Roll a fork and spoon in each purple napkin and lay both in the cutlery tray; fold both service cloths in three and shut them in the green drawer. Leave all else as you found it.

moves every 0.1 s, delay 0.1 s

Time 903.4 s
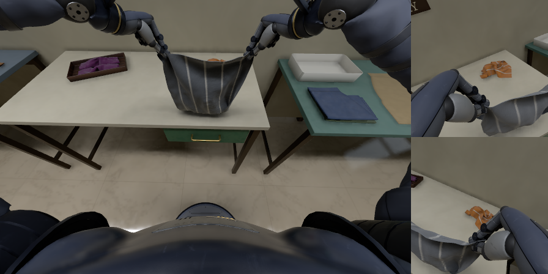C557 R537551364459590516495480598000t515540625i525546624m506551627r490543556l478542551e622542292 L470550366543590511490517402000t515459625i524453625m507451626r490457556l478458551e385509284 E500557

R501486500497500502500 L499485499
R500495500 L500495500
hold
hold
hold
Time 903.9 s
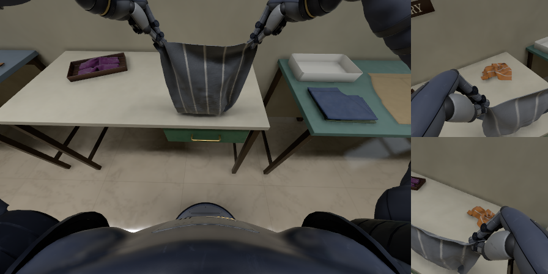C557 R537544364457589512495484599000t515540625i525546624m506551627r490543556l478542551e620539293 L469544366544589511492516402000t515459625i524453625m507451626r490457556l478458551e385508283 E500557

hold
hold
hold
hold
hold
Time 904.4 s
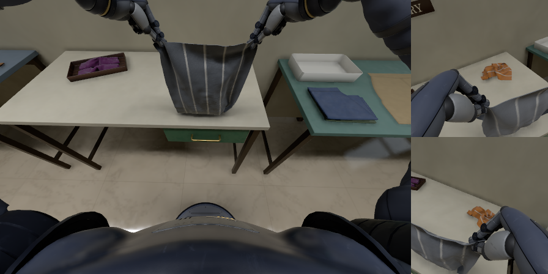C557 R537544364457589512495484599000t515540625i525546624m506551627r490543556l478542551e620539293 L469544366544589511492516402000t515459625i524453625m507451626r490457556l478458551e385508283 E500557

hold
hold
hold
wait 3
R501498493 L500498492500500501500
R501496486500500499500e505494493 L499496485
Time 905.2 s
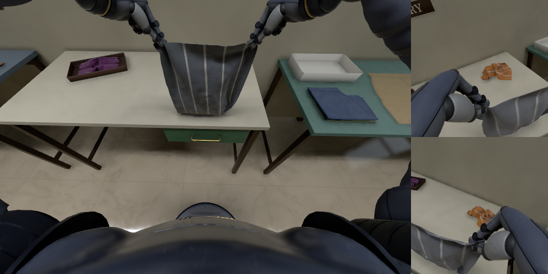C557 R537544364457589512495484599000t515540625i525546624m506551627r490543556l478542551e620539293 L469544365544589511492515402000t515459625i524453625m507451626r490457556l478458551e385508283 E500557

R501495482499500498500 L499494482499500501500
R500494481499499498500 L499494482499501502500
R500495483 L499495483499501502500e497496490
R501496484499500499500 L500496484e497496490
R501496484499500498500 L500496484499500501500
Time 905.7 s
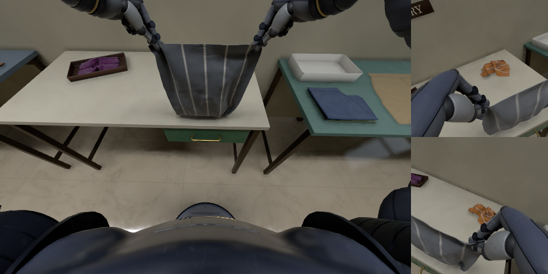C557 R538542355459590511494485599000t515540625i525546624m506551627r490543556l478542551e623537289 L469541356541591509491514401000t515459625i524453625m507451626r490457556l478458551e383506278 E500557

R501495483499499498500 L500495483499501502500
R500495483499499498500 L499495483
R500495485 L499496484499500501500
R500497491 L499497491499500501500
hold
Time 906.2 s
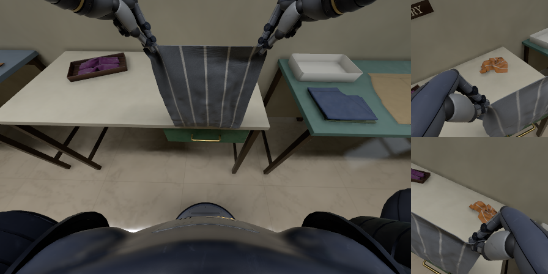C557 R538539346461592510493487599000t515540625i525546624m506551627r490543556l478542551e624535287 L468539347539592508490513401000t515459625i524453625m507451626r490457556l478458551e381506273 E500557

hold
hold
R500500500 L500500500
hold
hold
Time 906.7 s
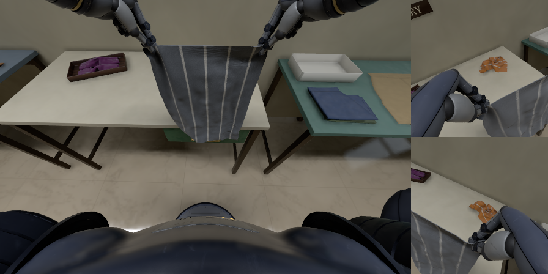C557 R538539346461592510493487599000t515540625i525546624m506551627r490543556l478542551e625535287 L468539347539592508490512401000t515459625i524453625m507451626r490457556l478458551e381506273 E500557

R500499499
hold
hold
hold
hold
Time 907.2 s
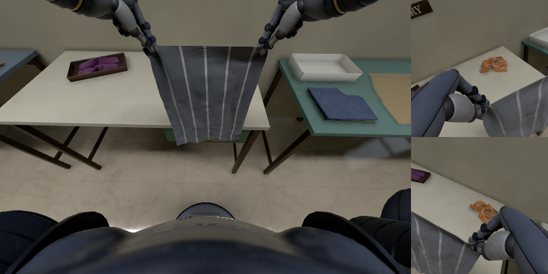C557 R538539345461592510493487599000t515540625i525546624m506551627r490543556l478542551e624535287 L468539347539592508490512401000t515459625i524453625m507451626r490457556l478458551e381506273 E500557

hold
hold
hold
hold
hold
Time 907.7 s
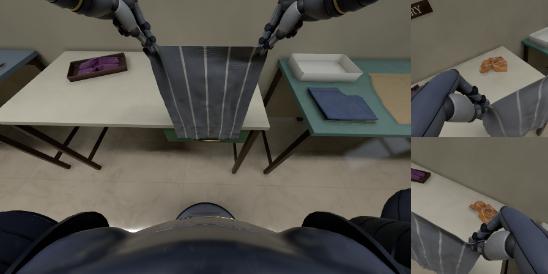C557 R538539345461592510493487599000t515540625i525546624m506551627r490543556l478542551e624535287 L468539347539592508490512401000t515459625i524453625m507451626r490457556l478458551e381506273 E500557

hold
hold
hold
hold
hold
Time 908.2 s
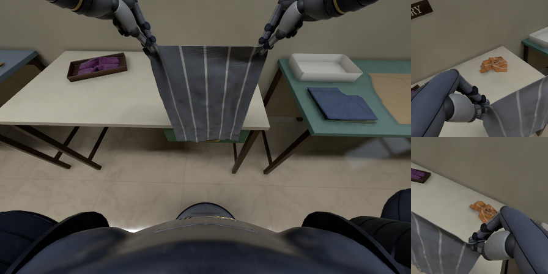C557 R538539345461592510493487599000t515540625i525546624m506551627r490543556l478542551e624535287 L468539347539592508490512401000t515459625i524453625m507451626r490457556l478458551e381506273 E500557

hold
hold
hold
hold
hold
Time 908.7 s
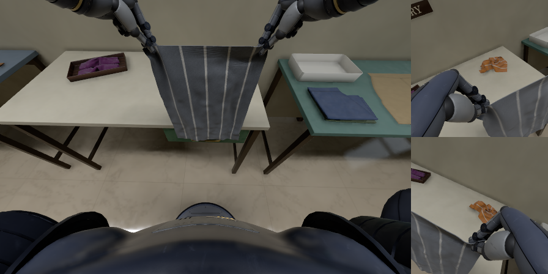C557 R538539345461592510493487599000t515540625i525546624m506551627r490543556l478542551e624535287 L468539347539592508490512401000t515459625i524453625m507451626r490457556l478458551e381506273 E500557

hold
hold
hold
hold
hold
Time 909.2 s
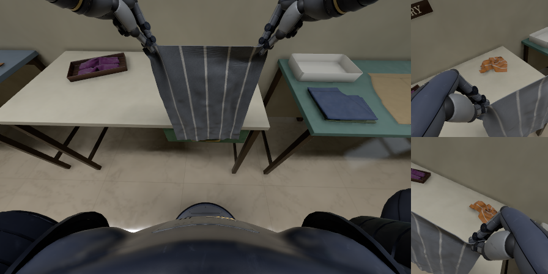C557 R538539345461592510493487599000t515540625i525546624m506551627r490543556l478542551e624535287 L468539347539592508490512401000t515459625i524453625m507451626r490457556l478458551e381506273 E500557

hold
hold
hold
hold
hold
R493496497498499499500 L493495497498501501500
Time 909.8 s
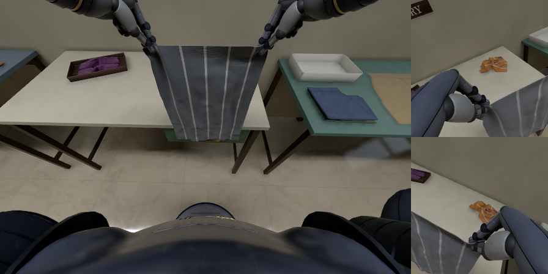C557 R538539345461592510493487599000t515540625i525546624m506551627r490543556l478542551e624535287 L468539347539592508490512401000t515459625i524453625m507451626r490457556l478458551e381506273 E500557

R486491495495498498500 L486491495496502501500
R482489494494498498500 L483489494495502501500
R482489495494498499500 L482489494494502502500
R483489495495498499500 L484489494494502502500e498499494
R485490494495498498500 L485489494494502501500
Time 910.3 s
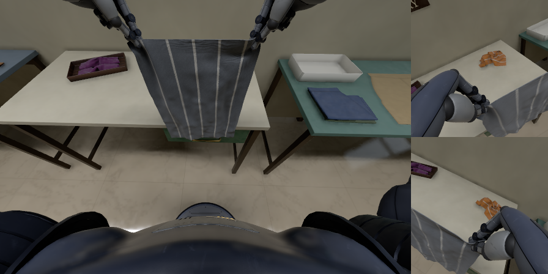C557 R530534343463593500490496599000t515540625i525546624m506551627r490543556l478542551e619530293 L461534344536593499486504401000t515459625i524453625m507451627r490457556l478458551e379508271 E500557

R485490494495498498500 L485489494494502501500
R483490494494498499500 L484490495495503502500
R482489495494498499500 L483490495495503502500
R483490495495497499500e484486508 L484490495494502502500
R484490494495497499500 L484490494494502502500
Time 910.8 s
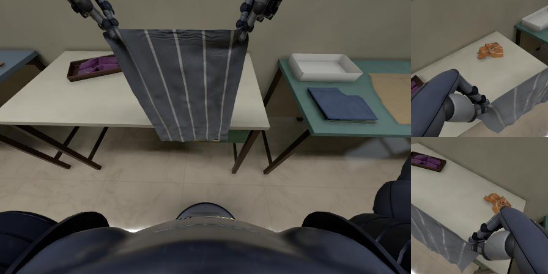C557 R521529339466593488486507599000t515540625i525546624m506551627r490543556l478542551e609524300 L451528341534593487482493402000t515459625i524453625m507451627r490457556l478458551e377509269 E500557

R486490494495498499500 L486490494495502502500
R491493497497499499500 L492494497497501501500
R497498499 L497498499
hold
hold
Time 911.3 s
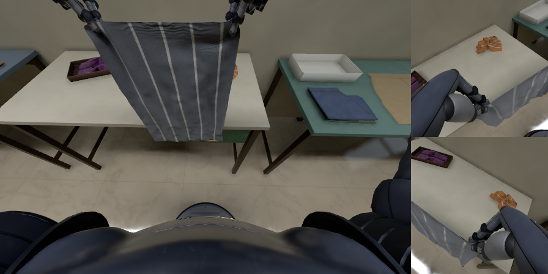C557 R516525337468593482483513598000t515540625i525546624m506552627r490543556l478542551e603519303 L446525339531593481480487403000t515458625i524453625m507451627r490457556l478458551e377508268 E500557

hold
hold
hold
hold
hold
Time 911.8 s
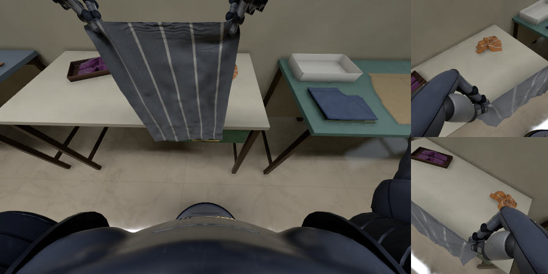C557 R516525337468593482483513598000t515540625i525546624m506552627r490543556l478542551e603519303 L446525339531593481480487403000t515458625i524453625m507451627r490457556l478458551e377508268 E500557

hold
B500500503
B501500512
B503500523
R498500500 B505500534
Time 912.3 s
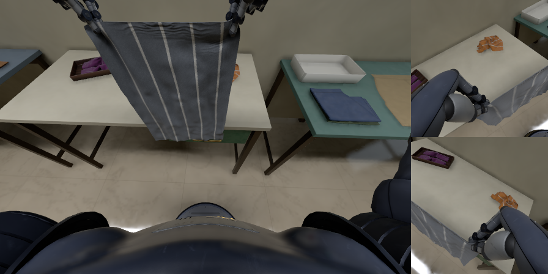C557 R516525337468593482483513598000t515540625i525546624m506551627r490543556l478542551e603519302 L446525339531593481480487403000t515458625i524453625m507451627r490457556l478458551e377508269 E500557

B506500544
R498500501 L498500500 B506500553
B507500560
B508501566
R499500499 L499500499 B509501571
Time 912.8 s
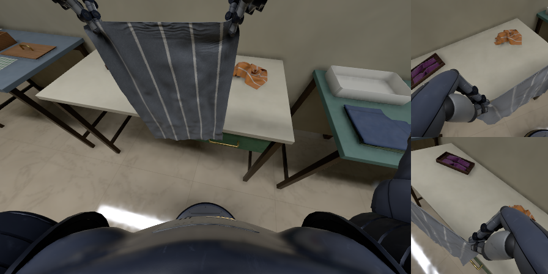C557 R516525337468593482483513598000t515540625i525546624m506552627r490543556l478542551e605519300 L446525339531593481480487403000t515458625i524453625m507451627r490457556l478458551e378508271 E500557

B509501574
R499500500 B509501576
B509501577
B509501576
B509501573
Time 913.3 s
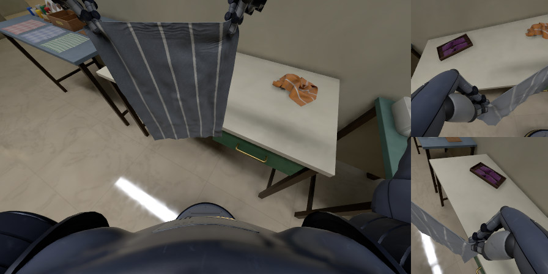C557 R515526337468593482483513598000t515540625i525546624m506552627r490543556l478542551e605519299 L446525339531593481480487403000t515458625i524453625m507452626r490457556l478458551e378509271 E500557

B509501569
B508501563
B507501556
B506500548
L501499499 B505500539
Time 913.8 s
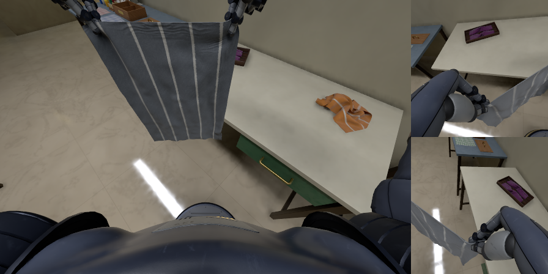C557 R515526337468593482483513598000t515540625i525546624m506551627r490543556l478542551e604519301 L446525339531593481480487403000t515458625i524453625m507452626r490457556l478458551e378509270 E500557

R502500499 B503500530
B502500520
L502499500 B501500509
R502499500 B507500502
B520500499
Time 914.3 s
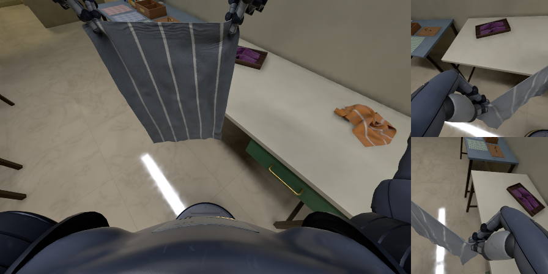C557 R516525337468593482483513598000t515540625i525546624m506551627r490543556l478542551e603519303 L446525339531593481480487403000t516458625i524453625m507452626r490457556l478458551e377508268 E500557

R501501503 B535500499
B546500499
B552500499
L500502504 B553500499
B547500499
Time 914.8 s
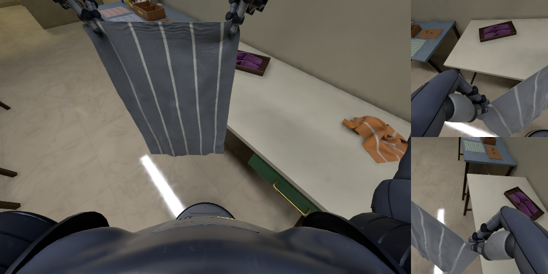C557 R516526337468593482483513598000t515540625i525546624m506551627r490543556l478542551e603519299 L446525339531593481480487403000t516458625i524453625m507452626r490457556l478458551e377508264 E500557

B536500499
B521500500
B507500499
B501500493
B501500483
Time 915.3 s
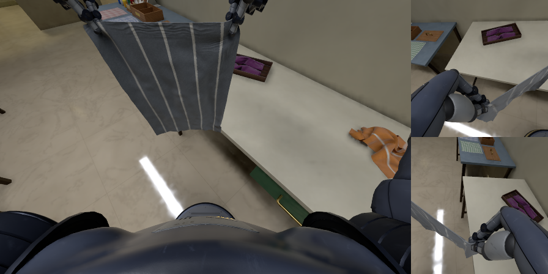C557 R516526337468593482483513598000t515540625i525546624m506551627r490543556l478542551e603519302 L446525339531593481480486403000t516458625i524453625m507452626r490457556l478458551e377508267 E500557

B503500471
L502501504 B504500461
R503501504 B506500452
L502500501 B507500445
B507500438
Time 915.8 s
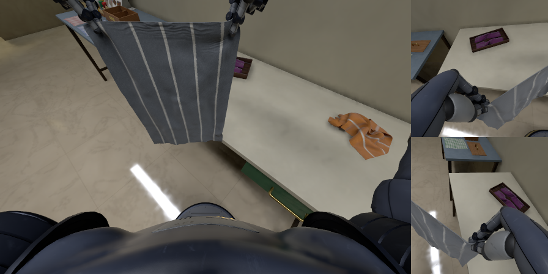C557 R516526337468593482483513598000t515540625i525546624m506551627r490543556l478542551e601519304 L446525339531593481480487403000t515458625i524453625m507452626r490457556l478458551e376508265 E500557

R501500498 B508500432
R501500499 B509499427
L501500501500501500500 B509499423
B509499422
B509499422
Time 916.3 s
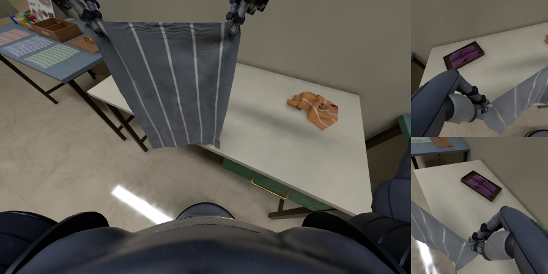C557 R516526337468593482483513598000t515540625i525546624m506551627r490543556l478542551e601519305 L447525339531593481480487403000t515458625i524453625m507451626r490457556l478458551e376508264 E500557

B509499423
B509499426
B509499431
R500500500 B508500437
B507500443
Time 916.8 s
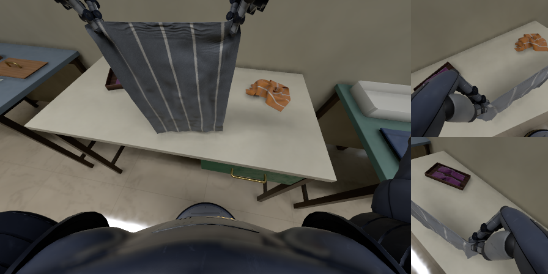C557 R516525337468593482483513598000t515540625i525546624m506551627r490543556l478542551e601519305 L447525339531593481479487403000t514458625i524453625m507451626r490457556l478458551e376508265 E500557

B506500450
L499499498 B505500459
R499500499 B503500469
B502500480
B501500490
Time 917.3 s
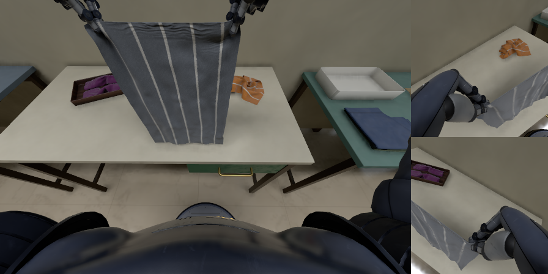C557 R516526337468593482483513598000t515540625i525546624m506551627r490543556l478542551e602519303 L447525339531593481480487403000t514458625i524453624m507451627r490457556l478458551e377508267 E500557

R498499499 L498500498
hold
hold
hold
hold
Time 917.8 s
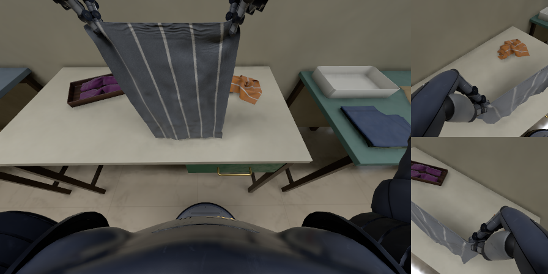C557 R516525337468593482483513598000t515540625i525546624m506551627r490543556l478542551e603519303 L446525339531593481480487403000t514458625i524453624m507450627r490457556l478458551e377508269 E500557

hold
hold
hold
hold
hold
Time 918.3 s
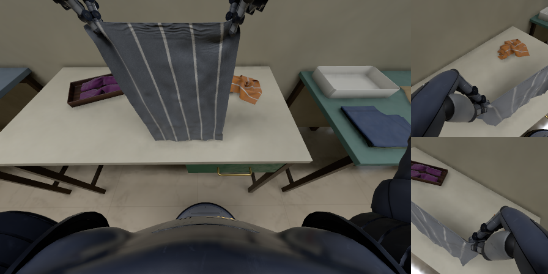C557 R516525337468593482483513598000t515540625i525546624m506551627r490543556l478542551e603519303 L446525339531593481480487403000t514458625i524453624m507450627r490457556l478458551e377508268 E500557

hold
hold
hold
hold
R488500486499499500500 L488500485499500501500
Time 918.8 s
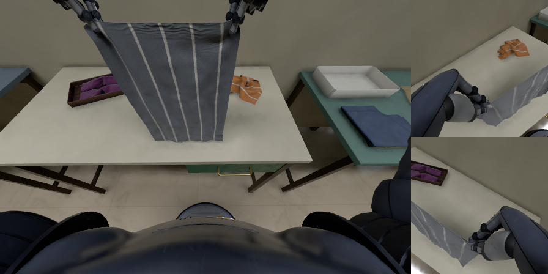C557 R516525337468593482483513598000t515540625i525546624m506551627r490543556l478542551e603519303 L446525339531593481480487403000t514458625i524453624m507450627r490457556l478458551e377508268 E500557

R477500473497499499500 L477500471498500501500
R471499468497499498500 L472500466497501501500
R471499469497498499500 L472500468497501501500
R476500473497498499500 L475500471497501501500
R480501476497498499500 L479500474496501501500
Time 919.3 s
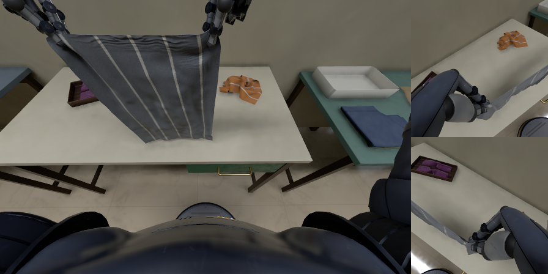C557 R503525323470593477481518597000t515540625i525546624m506551627r490543556l478542551e597514306 L434525324530593477479483404000t514458625i524453624m507450627r490457556l478458551e371517260 E500557

R481501477497498499500 L481500476496501502500
R481500478497498499500 L482501477497501502500e493519494
R483500480497498499500 L483501479497500501500
R485501483496498499500 L484501482497500501500
R488501487497498499500 L488500486497501501500
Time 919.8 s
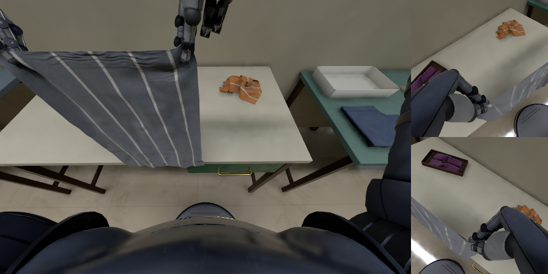C557 R493526311473592471478524595000t515540625i525546624m506551627r490543556l478542551e586509308 L423526311528592471480477405000t514458625i524453625m507450627r490457556l478458551e366527254 E500557

R491501489497499499500 L492501489497501502500
R494501492497499499500 L495501492497501502500
R497501495497498499500 L497502494497501501500
R499504497e501500500 L498505497
R500509498 L499509498499500500500
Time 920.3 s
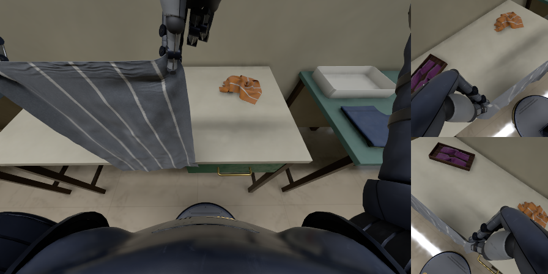C557 R489527306476591465476529592000t515540625i525546624m506551627r490543556l478542551e581507309 L419527306526591467479471407000t514458625i524453625m507450627r490457556l478458551e365529252 E500557

R501514499 L501514499
R501520499 L501519499
R500524499 L500524499
R500527500 L499527500
R500529500 L500528500
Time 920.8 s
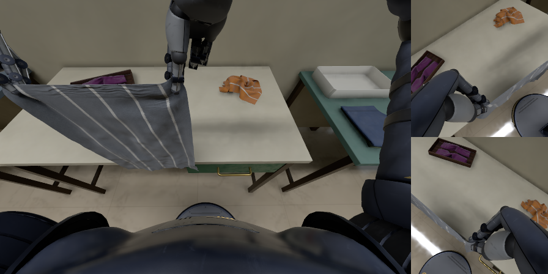C557 R489537305476591465475529592000t515540625i525546624m506551627r490543556l478542551e582511310 L419537305525591466479471407000t514458625i524453625m507450627r490457556l478458551e363536250 E500557

R500528499 L500527500
R501517499 L500517499
R501505500
hold
hold
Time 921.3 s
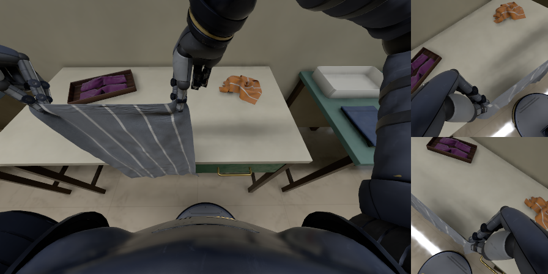C557 R489547305476591465476529592000t515540625i525546624m506551627r490543556l478542551e584517312 L419547305526591466479471407000t514458625i524453625m507450627r490457556l478458551e363542246 E500557

hold
hold
hold
hold
hold
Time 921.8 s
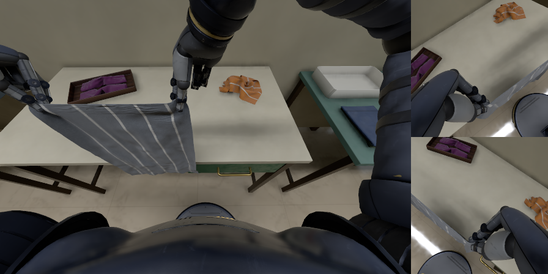C557 R489546305476591465476529592000t515540625i525546624m506551627r490543556l478542551e584517312 L419546305526591466479471407000t514458625i524453625m507450627r490457556l478458551e363542246 E500557

R500500501
hold
R501500500
hold
hold
